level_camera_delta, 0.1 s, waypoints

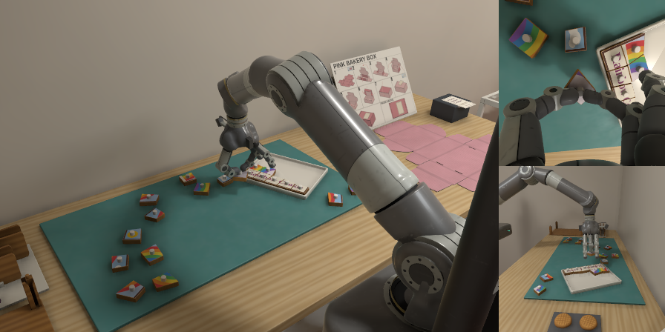R -26 717 1190, 4 99 12, 81 -10 58, 5, tips 0 -17 158, 30 98 175, 0 11 160, -30 101 174. Base. Camera 806, 0 51 86, 100 0 0

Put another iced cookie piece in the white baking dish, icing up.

R579500546499524501496t500504498i500497501m500492496r500497502 B500500500
